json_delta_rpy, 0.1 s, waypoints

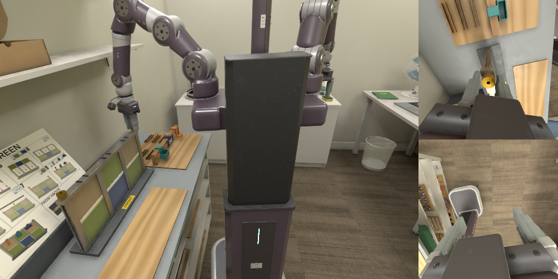R 296 -355 333, 0 0 -100, 0 -100 0, 94. L 179 527 261, 0 0 -100, -57 -82 0, 32. Base. Camera -779 144 683, 88 3 -47, 0 -100 -5

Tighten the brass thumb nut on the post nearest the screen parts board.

{"right": {"position": {"x": -0.2, "y": -0.3, "z": -0.1}}, "left": {"position": {"x": -0.4, "y": -0.2, "z": 0.3}, "rotation": {"roll": 0.0, "pitch": 0.0, "yaw": 54.7}}, "base": {"forward": 0.2, "left": 0.0, "turn_left": 0.0}}
